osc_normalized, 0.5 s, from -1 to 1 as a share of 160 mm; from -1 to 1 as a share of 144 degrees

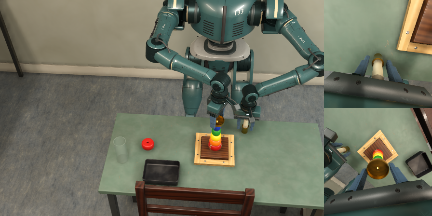R 505 -7 204, 0 0 -100, 90 -44 0, 64. L 382 129 33, 2 1 -100, -9 -100 -1, 48. Base. Camera 1668 -62 1464, -69 -10 -72, -11 99 -3

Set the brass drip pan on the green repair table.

[0.001, -0.001, 0.058, 0.000, 0.000, -0.003, 0.05, 0.000, 0.000, 0.028, 0.000, 0.000, -0.030, 0.09, 0.000, 0.000, 0.000]
